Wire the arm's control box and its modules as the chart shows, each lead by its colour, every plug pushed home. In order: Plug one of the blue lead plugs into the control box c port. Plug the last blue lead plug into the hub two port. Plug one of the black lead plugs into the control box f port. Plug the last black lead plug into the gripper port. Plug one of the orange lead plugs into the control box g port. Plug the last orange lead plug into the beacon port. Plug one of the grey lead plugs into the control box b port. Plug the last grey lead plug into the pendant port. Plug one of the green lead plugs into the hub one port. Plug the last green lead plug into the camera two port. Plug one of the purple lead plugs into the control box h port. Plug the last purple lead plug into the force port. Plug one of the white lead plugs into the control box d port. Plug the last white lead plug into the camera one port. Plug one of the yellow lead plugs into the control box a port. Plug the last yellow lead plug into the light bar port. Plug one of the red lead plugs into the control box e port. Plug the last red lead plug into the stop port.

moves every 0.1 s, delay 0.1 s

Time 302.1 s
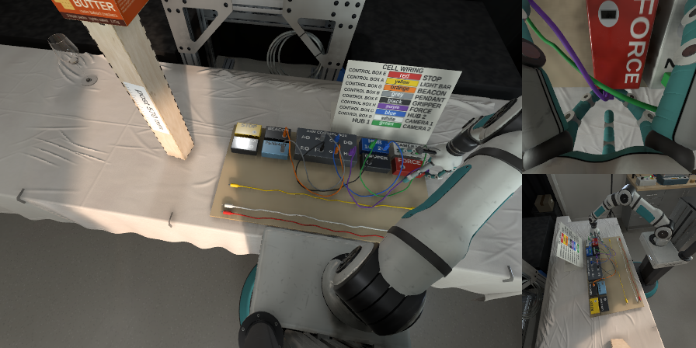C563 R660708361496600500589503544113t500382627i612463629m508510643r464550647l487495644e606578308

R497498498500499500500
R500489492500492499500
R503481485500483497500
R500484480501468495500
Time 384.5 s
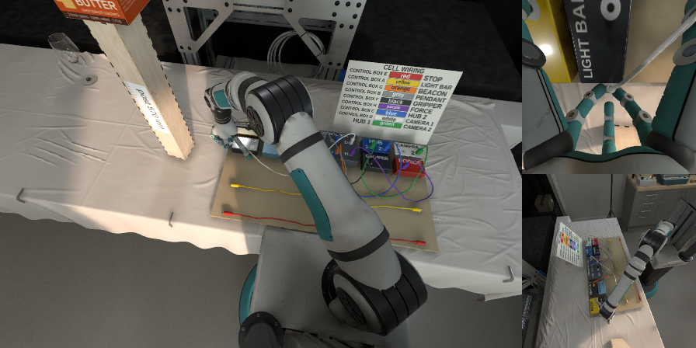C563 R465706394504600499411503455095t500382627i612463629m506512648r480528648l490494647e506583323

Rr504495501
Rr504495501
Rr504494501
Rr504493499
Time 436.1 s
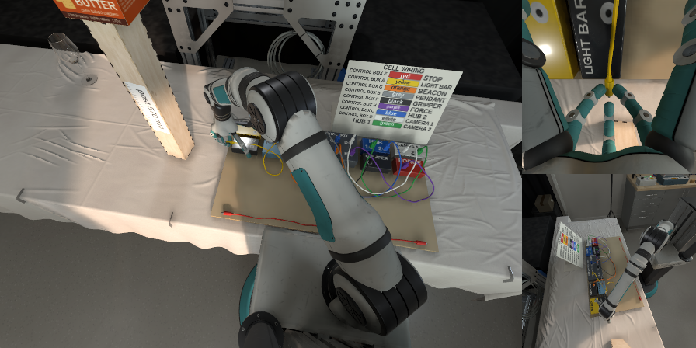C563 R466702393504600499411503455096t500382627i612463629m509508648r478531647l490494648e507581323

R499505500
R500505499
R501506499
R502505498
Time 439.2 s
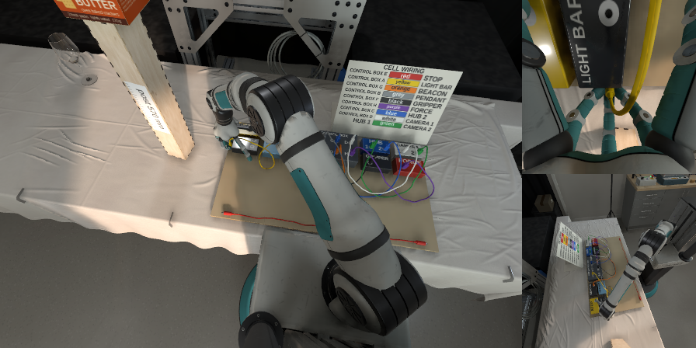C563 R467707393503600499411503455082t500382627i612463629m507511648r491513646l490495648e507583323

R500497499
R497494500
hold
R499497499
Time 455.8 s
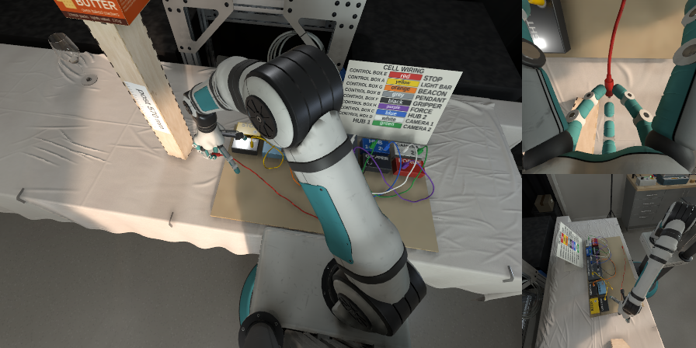C563 R459682372501600499411500454097t500382627i612463629m509508648r478532646l489495648e508559307

R518507555501501497500
R515524543
R511540529
R507540515
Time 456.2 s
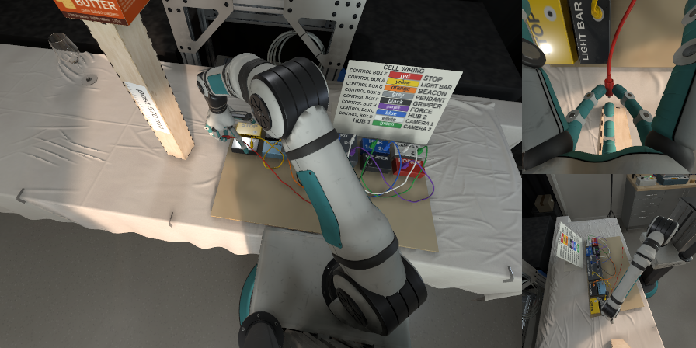C563 R465690390503600499411503455097t500382627i612463629m509508648r478532646l489495648e509569317

R504529506
R502517501501500500500
R501511499
R499507499
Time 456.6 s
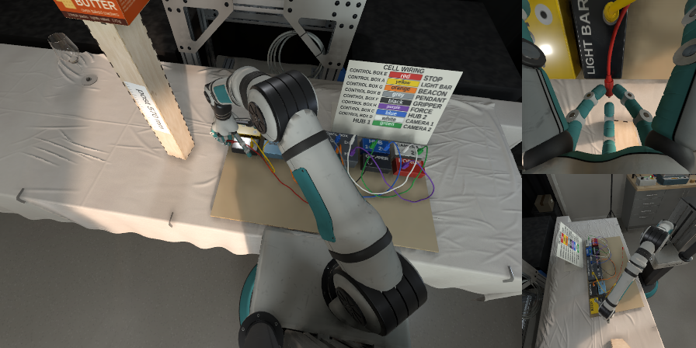C563 R466701394504600499411503455097t500382627i612463629m509508648r478532646l489495648e507579322

R499506499
R499504499
R500505498
R501506498
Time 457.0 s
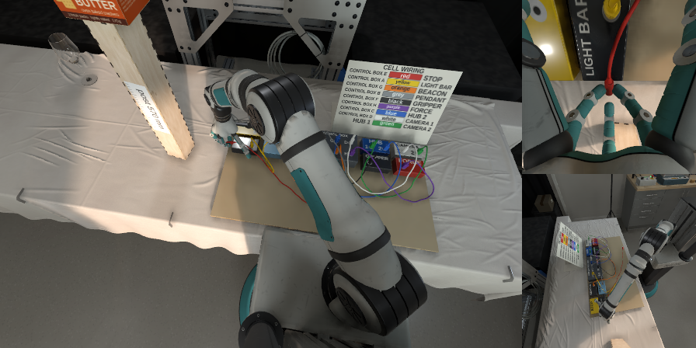C563 R465704394504600500411503455097t500382627i612463629m509508648r478532646l489494648e507581323

R502506498
hold
hold
hold
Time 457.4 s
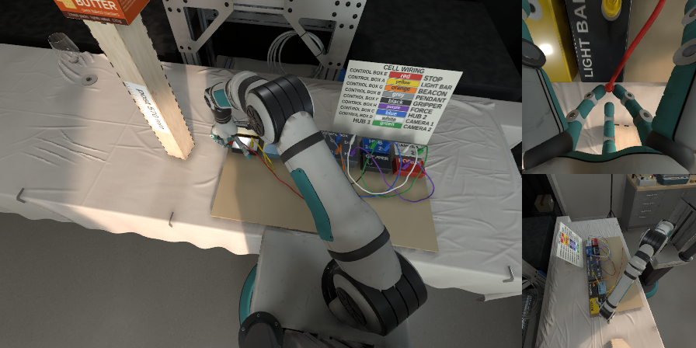C563 R465705394504600500411503455097t500382627i612463629m509509648r478532646l489496648e507582323

hold
Rr503495501
hold
Rr503495501
Rr504495501
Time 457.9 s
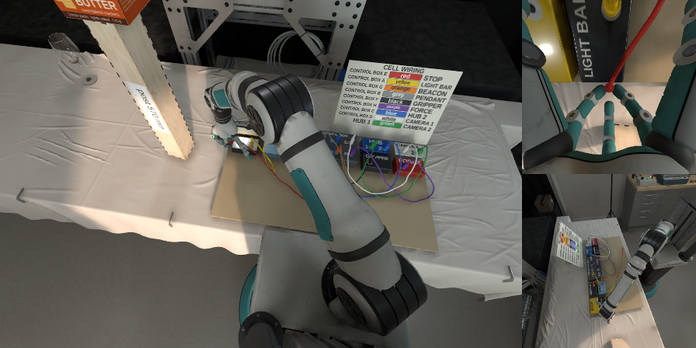C563 R465705394503600500411503455095t500382627i612463629m509509648r479529647l489496648e507582323

Rr504495501
Rr504495501
Rr504494500
hold
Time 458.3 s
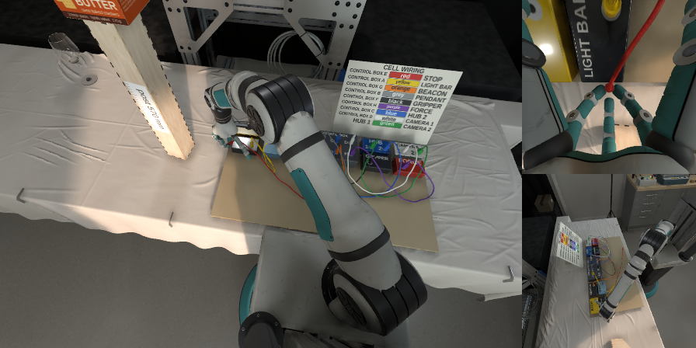C563 R465705394503600500411503455090t500382627i612463629m508509648r483523649l489496648e507582323

hold
hold
Rr504494498
hold
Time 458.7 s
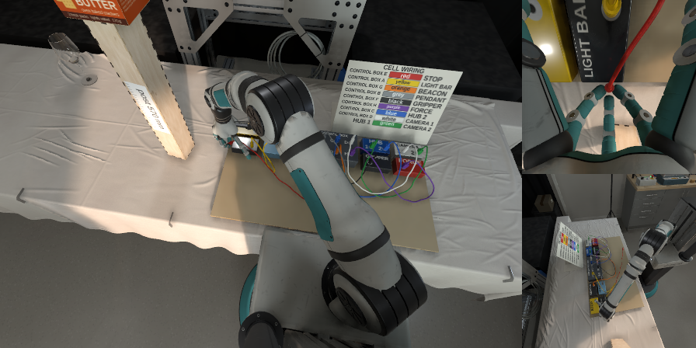C563 R465705394503600500411503455086t500382627i612463629m508509648r486519648l489496648e507582323

hold
hold
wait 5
R503502498
R504504498
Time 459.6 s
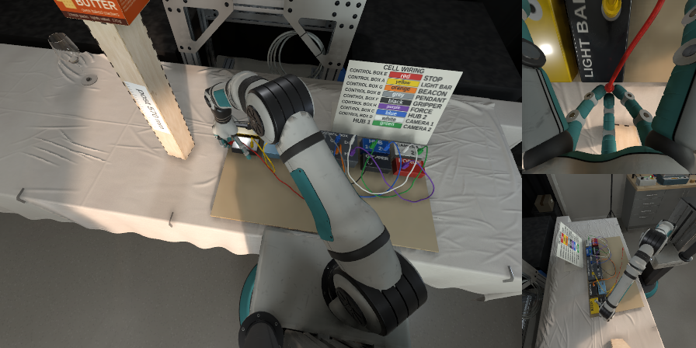C563 R465705394503600500411503455082t500382627i612463629m508509648r490514647l489496648e507582323

R506506498
R507506497
R506504497
R504500498
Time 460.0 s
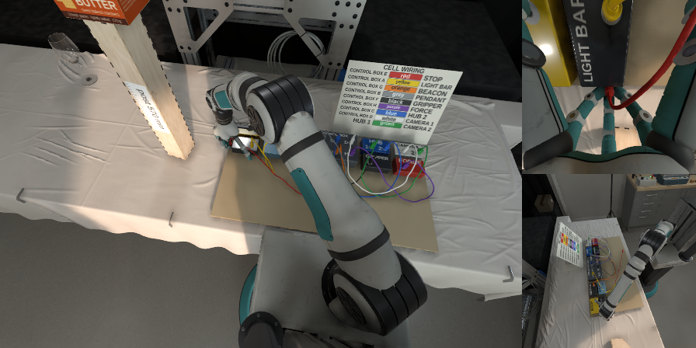C563 R467707393503600500411503455083t500382627i612463629m507510648r490514647l488497648e507583323

R500497499
R497495499
R498495499
hold
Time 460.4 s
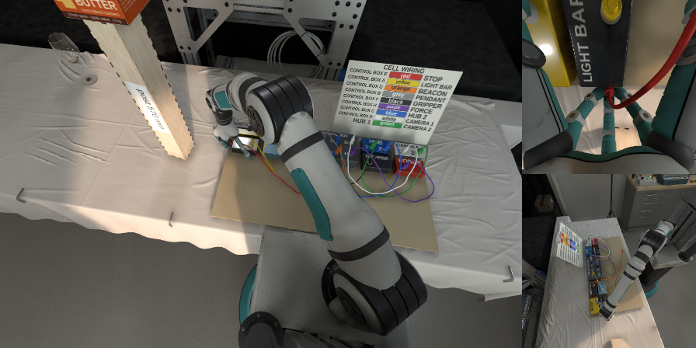C563 R466707393504600500411503455083t500382627i612463629m508510648r490514647l488497648e507583323

hold
hold
hold
R501489499
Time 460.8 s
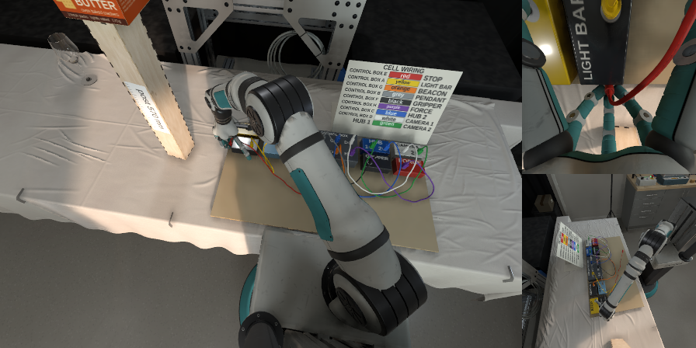C563 R466706393504600500411503455082t500382627i612463629m509509648r490514647l489496648e506583323

R501478499
R504464499500502500500
R508454498500503499500
R513444498500504499500
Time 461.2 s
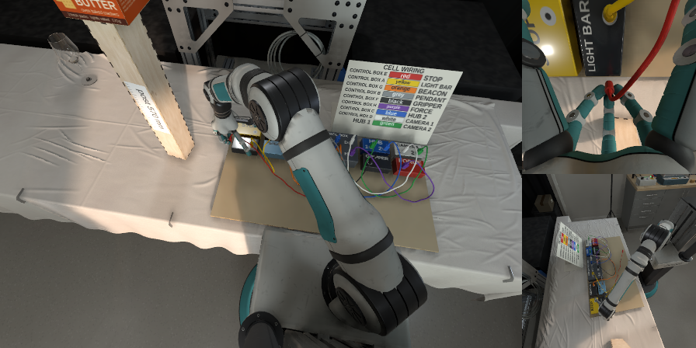C563 R467696393504600500410503456082t500382627i612463629m509509648r490514647l489496648e508577321

R519441497499506499500
R534451496499511498500
R549466495499517497500
R560483494498520497500
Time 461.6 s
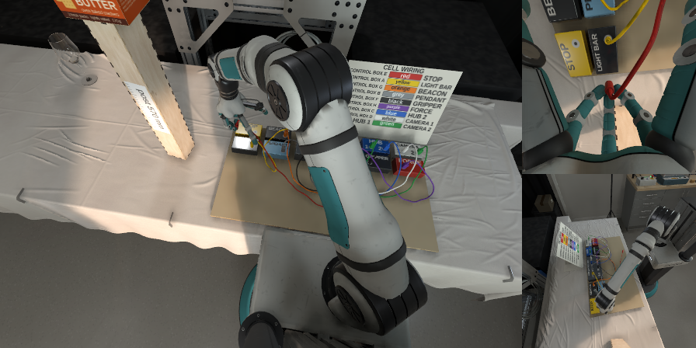C563 R478674392506600499405505468082t500382627i612463629m509509648r490514647l489496648e515563315

R564493494498521496500
R565499494498522496500
R564499494498522496500
R565499494497522497500
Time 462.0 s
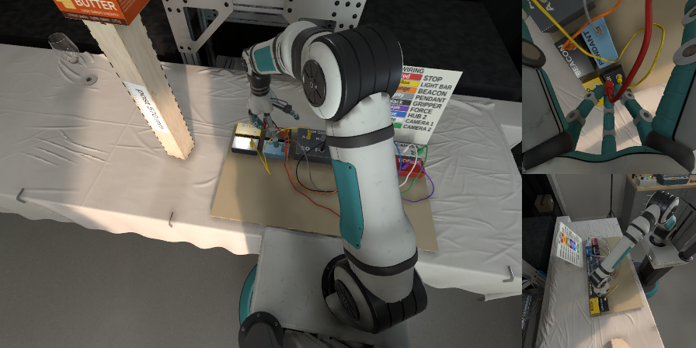C563 R504671390509599494400509500082t500382627i612463629m509509648r490514647l489496648e526555313

R564501494497522497500
R562510494497521497500
R557522494496519497500
R546533496496515497500
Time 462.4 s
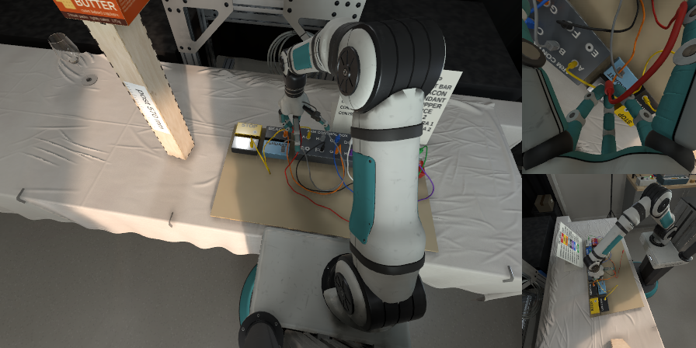C563 R531675388510599486406513530082t500382627i612463629m509509648r490514647l489495648e537553314

R534537497497511497500
R522530498498507498500
R513519498499504499500
R506508498500502499500
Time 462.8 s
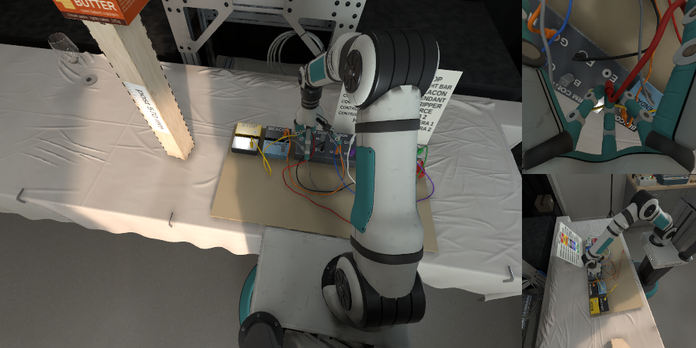C563 R544688386510598480412518543082t500382627i612463629m509508648r491514646l489495648e543560321

hold
R501499499
hold
hold
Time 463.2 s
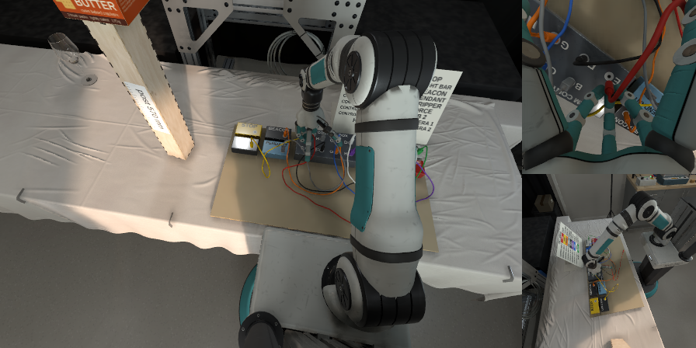C563 R544690386510597480412518544082t500382627i612463629m509508648r491514646l489495648e544561322

hold
hold
hold
hold
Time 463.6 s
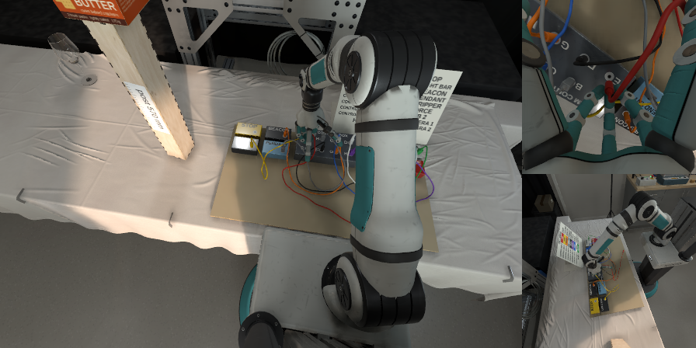C563 R544690386511597480412518544082t500382627i612463629m509508648r491514646l489495648e544561322

hold
hold
hold
hold
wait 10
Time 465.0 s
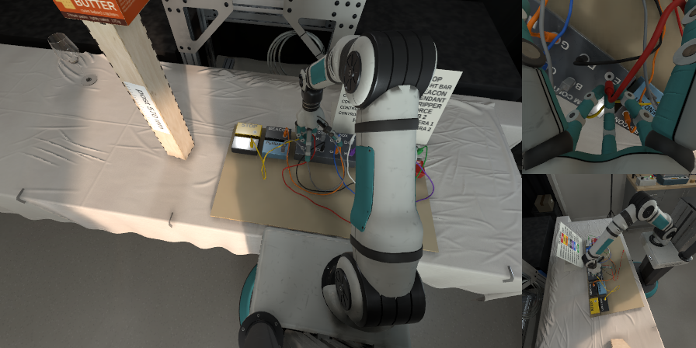C563 R544690386511597480412518544082t500382627i612463629m509508648r491514646l489495648e544561322

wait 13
R501500499500500501500
R502507497501501503500
R503514495502501505500
R503512496502501504500
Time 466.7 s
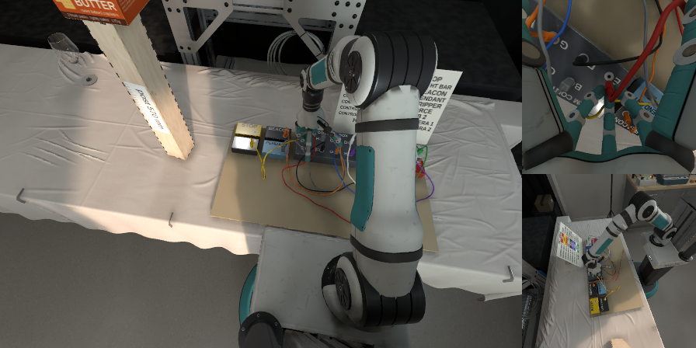C563 R545691386509598481412517544082t500382627i612463629m509508648r491514646l489495648e544561322

R502507498
R500504499
R500503500
R500503500
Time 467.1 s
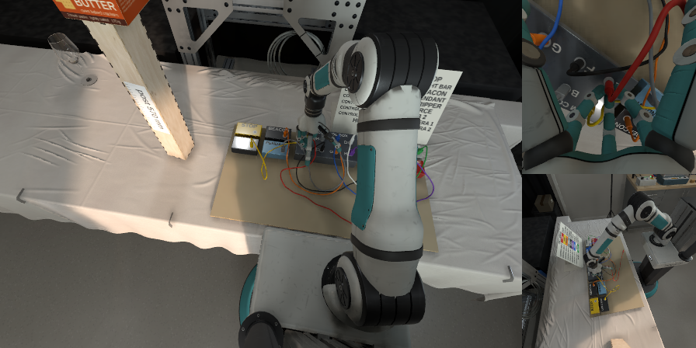C563 R545695385505598482412513546082t500382627i612463629m509508648r491514646l489496648e545563323

R501503499
R501502498
hold
hold
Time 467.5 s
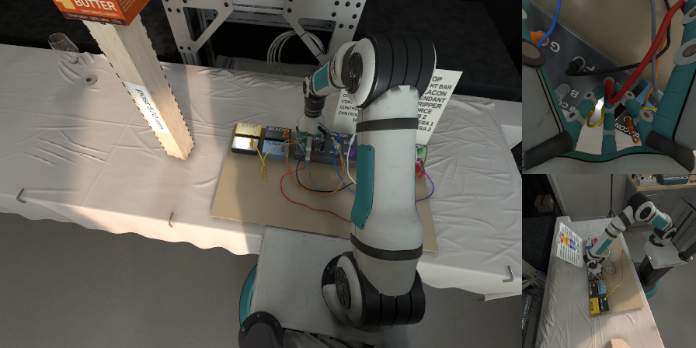C563 R545696386505598482412513546082t500382627i612463629m509507647r491514646l490495647e545563324

hold
hold
hold
hold
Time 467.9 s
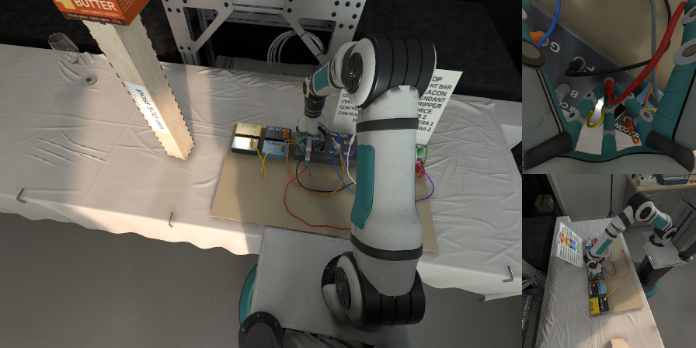C563 R545696386505598482412513546082t500382627i612463629m509507647r490514646l490495647e545563324

hold
R500503498
R501505498
R501506498
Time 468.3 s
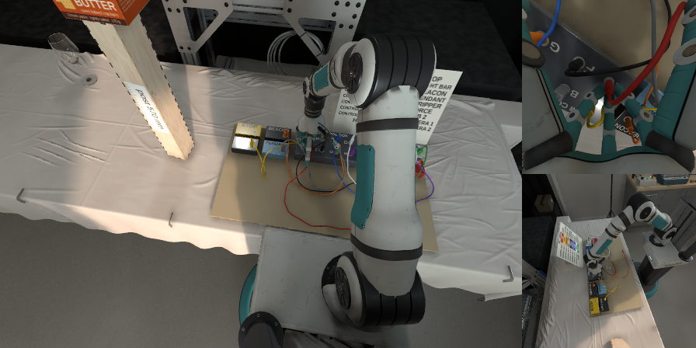C563 R545697386505598483412513546082t500382627i612463629m509507647r490513646l490495647e545563324

R501507498
R501508498
R501509498
R501508498
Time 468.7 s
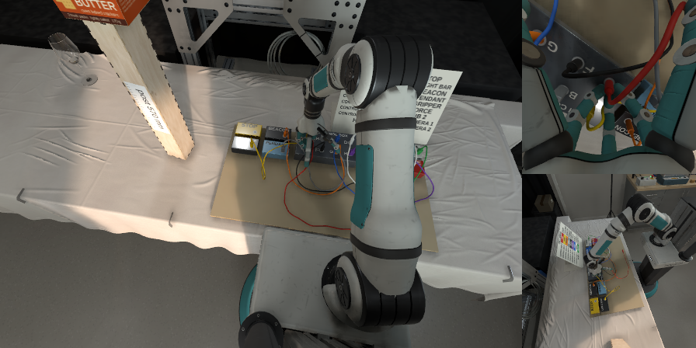C563 R545698386505598482412513546082t500382627i612463629m510506647r490513646l491495647e545565325

R501507497
hold
hold
R502503497r500500501
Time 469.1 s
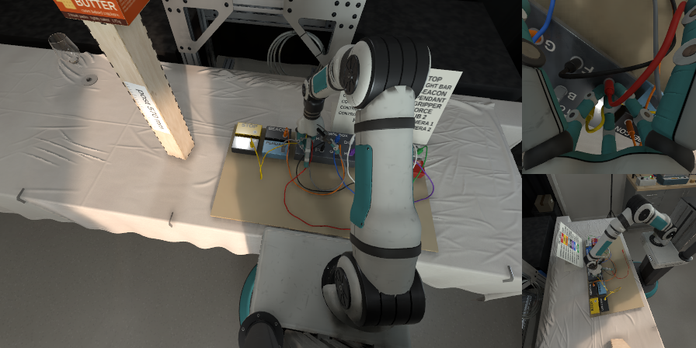C563 R545699386505598483412513546081t500382627i612463629m510506647r491513646l491496647e545565325

R502501497r499501502l511505493
R502500497
Rr499503503l512504493
hold
Rm490492493r498504502
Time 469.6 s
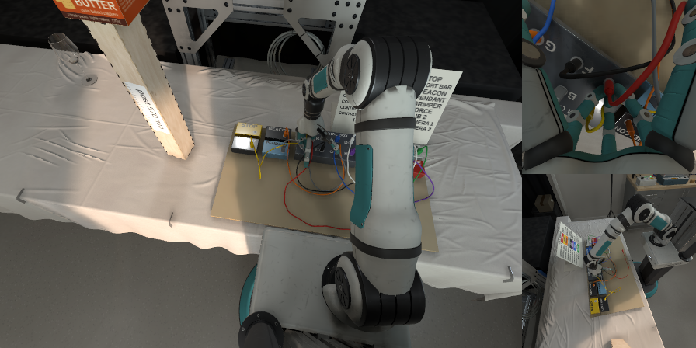C563 R545699386505598483412513546081t500382627i612463629m510507647r491512647l490497647e545564325

Rm503505500r496505500l495498500
Rm504505500l494498500
Rm504505500r496505500l494498500
Rm504505500r496505500l494498500
Rm504505500r495505499l494498500
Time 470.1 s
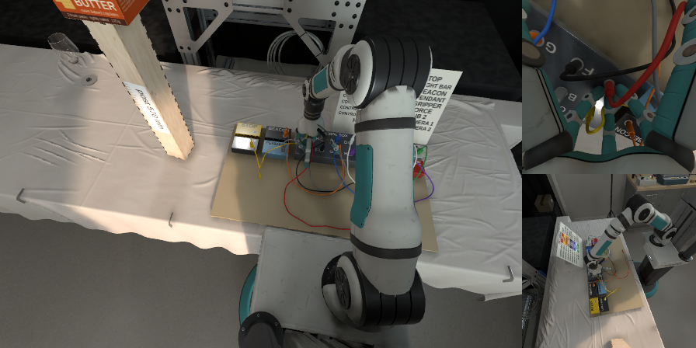C563 R545699385505598482412513546087t500382627i612463629m513511647r489515646l485495647e545565325

Rl493497500
Rm501502501r495505500l491497502
Rm500500501r493509502l490497503
Rr494509503l493498503
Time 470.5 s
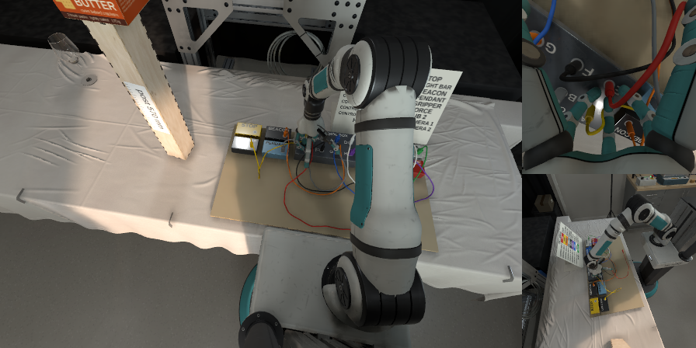C563 R545699385505598482412513546094t500382627i612463629m516515647r485519644l479493646e545565325

Rr493511504l498500502
Rr493513504l503502501
Rr493513504l506503500
Rr492513504l506503500
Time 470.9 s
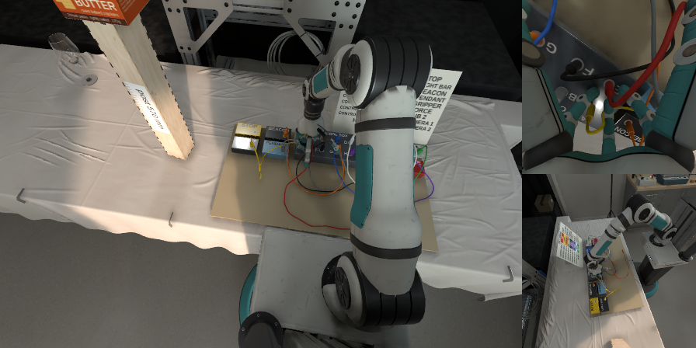C563 R545699386505598483412513546097t500382627i612463629m516515648r483524645l478493648e545564325

Rl506503499
R500500499l501500500
R499488500501500501500r492512504l498499500
R499474501503500501500r492511503l497498500
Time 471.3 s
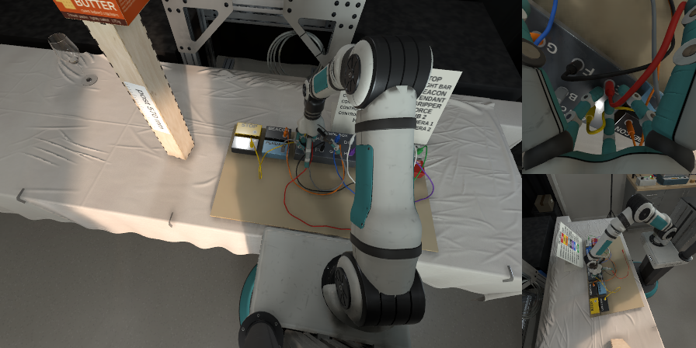C563 R545698386505598483412513546100t500382627i612463629m516515648r481528647l484495647e545563324

R500458501509500503500m499501500r497503501l497498500
R502449497514503504500m498502499r502495499
R511450481511514503500m498502499r504493498l498499499
R521459465505525501500m499502499
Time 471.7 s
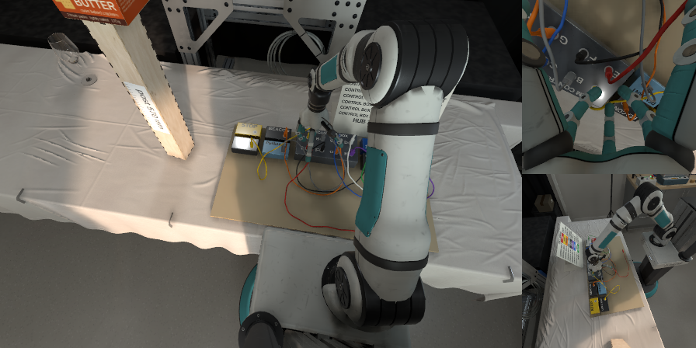C563 R545683386501600495412504548105t500382627i612463629m515516647r476534649l481493647e547552313

R529475453501534500500r502497499
R532489446499540500500l499500500
R534497443499542500500m499501500
R535499442499542500500
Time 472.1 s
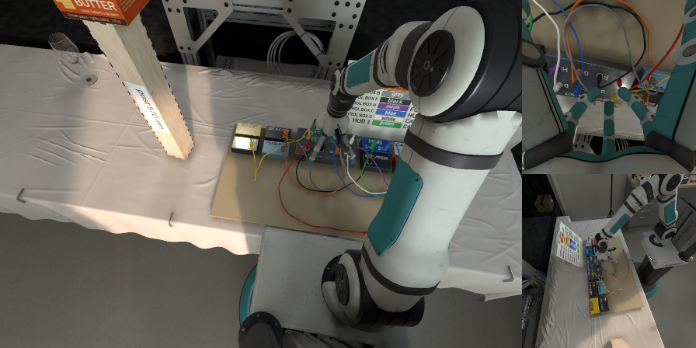C563 R557672365499600500450500587101t500382627i612463629m514517646r479529647l479493646e552537291

R535500442498541500500
R534500443498541500500
R534499444499542500500
R535499444499542500500
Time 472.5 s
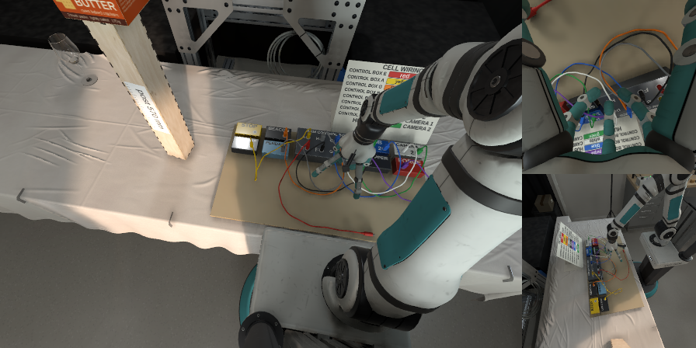C562 R569672344498600499502501600101t500382627i612463629m513518646r479529647l479493646e555532280

R535502444497541501500
R535506445495540502500
R534518450491537503500
R530532457489533504500
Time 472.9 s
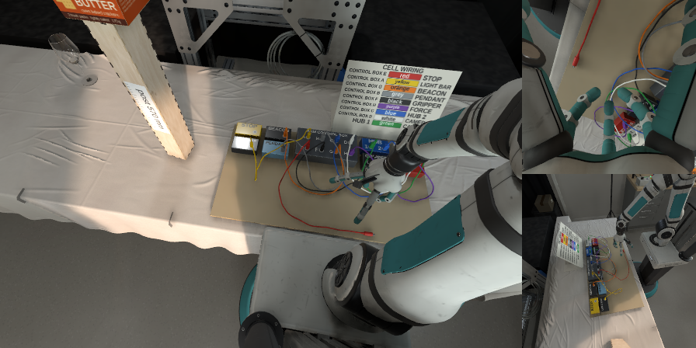C562 R585674318494600497565506576101t500382627i612463629m513518646r479529647l479493646e558530269

R524544467492526502500
R518548475496519500500
R511539483499511499500
R506525490500506499500
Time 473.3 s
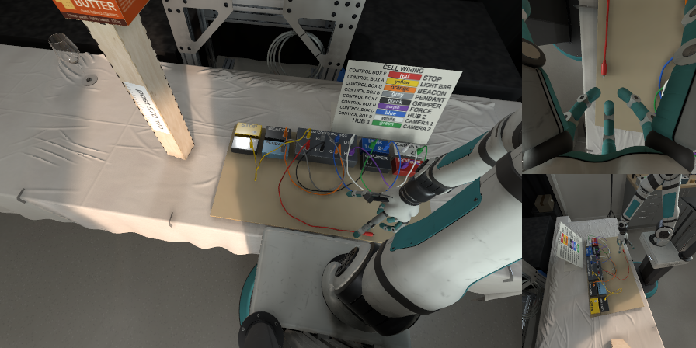C562 R593689305488599491586515550101t500382627i612463629m513518646r479529647l479493646e571535279

R502511495500503499500
hold
R500500500
hold
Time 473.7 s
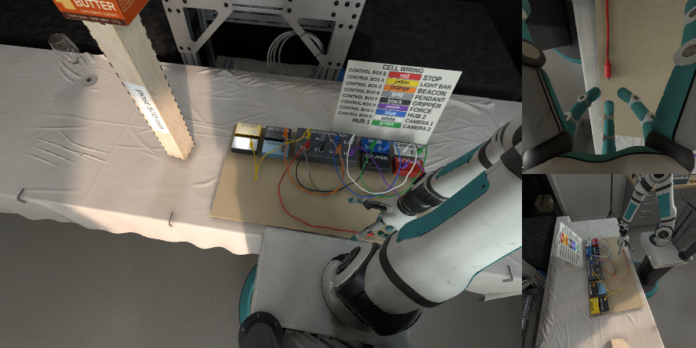C562 R595696303488599491589514544101t500382627i612463629m513518646r479529647l479493646e577539283

hold
hold
R500500500
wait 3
Rr493509501
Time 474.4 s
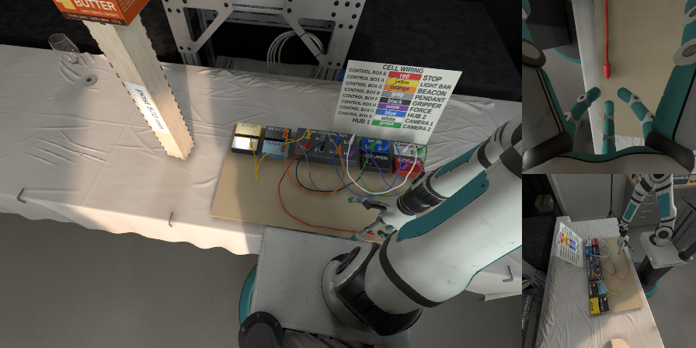C562 R595696303489599491589514544101t500382627i612463629m513518646r479529647l479493646e577539283

Rr491512502
Rr491512502
Rr491513501
Rr491513500
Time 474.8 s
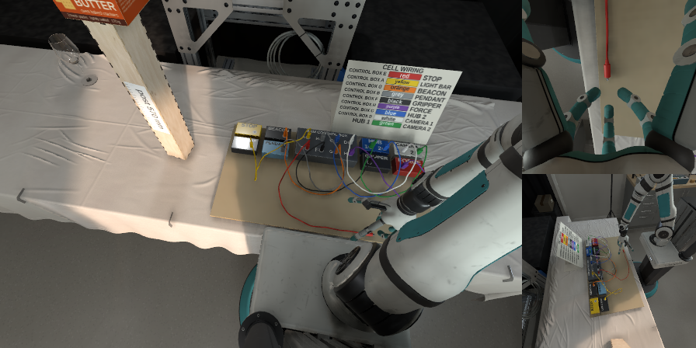C562 R595696303489599491589514544112t500382627i612463629m513518646r469542649l479493646e577539283

Rr491513500
Rr491513499
Rr491513498
Rr491513497
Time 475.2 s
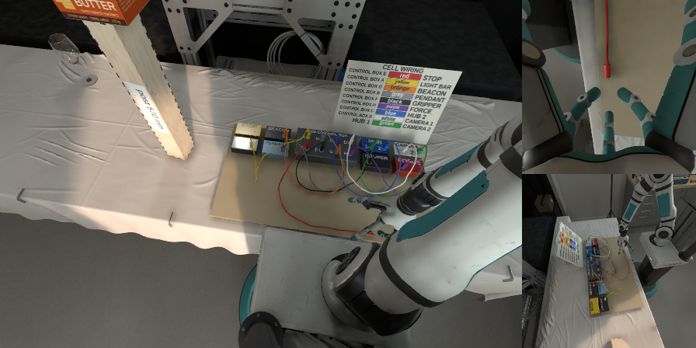C562 R595696303489599491589514544124t500382627i612463629m513518646r460556649l479493646e577539283

Rr491513496
Rr491512495
Rr491512494
R500502499r491512494
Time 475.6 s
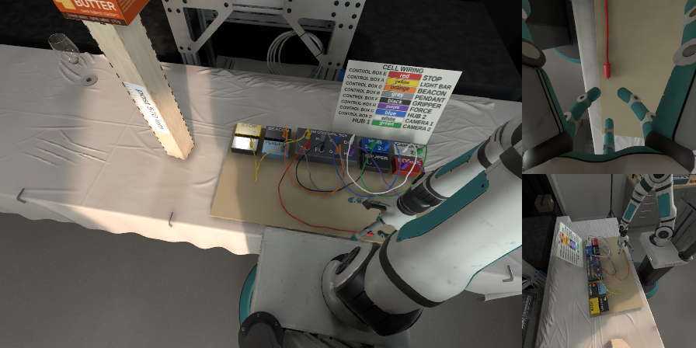C562 R595696303489599491589514544136t500382627i612463629m513518646r449571644l479493646e577539283

R497510496502499502500r491512493
R495520494503499504500r492511493
R494528493504499503500r493509493
R495532495505499501500r495507495
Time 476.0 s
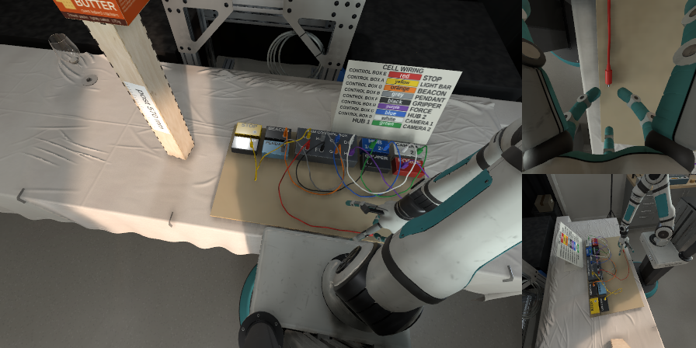C562 R593702302485599494588516546148t500382627i612463629m513518646r438585636l479493646e582541286

R497525496504500500500r496505496
R499516497503500499500r497504497
Rr497504497
R500501499
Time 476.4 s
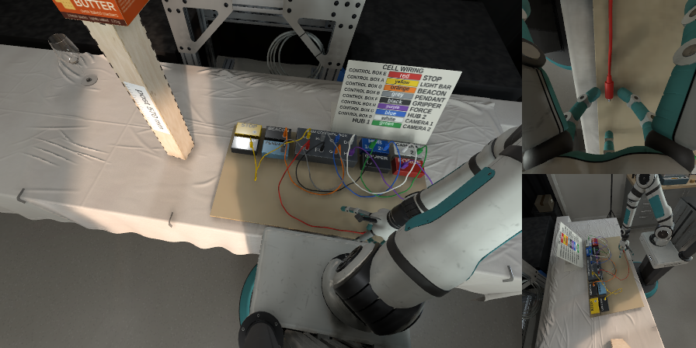C562 R592712300486599499587513547152t500382627i612463629m513517646r434592632l479493646e590549291

Rm501501501r498503498
Rm502502502
Rm501502502l506502500
Rm496495500
Rl506502500
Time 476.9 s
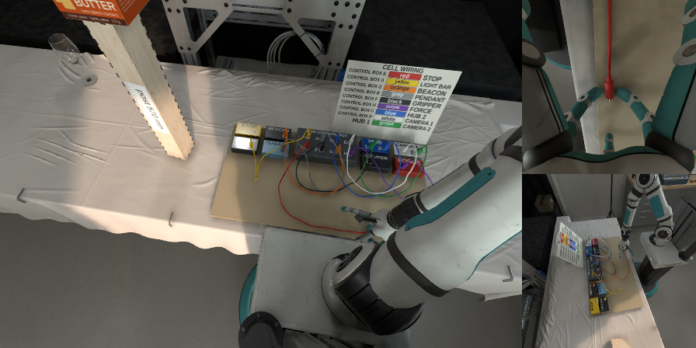C562 R592712300486599499587513547155t500382627i612463629m513517646r431595629l482494647e591549291

R499501499m496495500l506502500
Rm496495500l506502500
Rm496495499l506502499
Rm495495499l506502499
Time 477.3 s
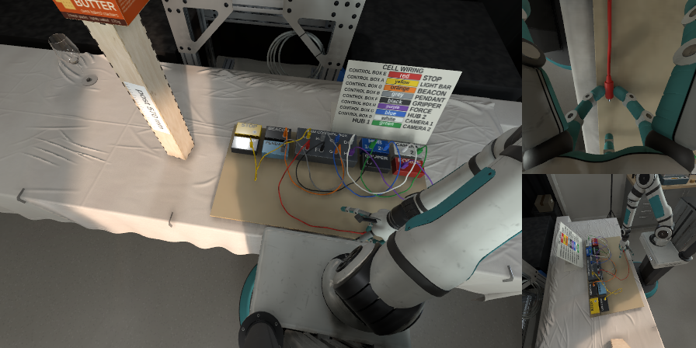C562 R592712300486599499587513547151t500382627i612463629m509511647r431595629l487496647e591549291

Rm495495499l506503499
Rl506503499
Rm494496499l509505497
Rm492495497l510506494
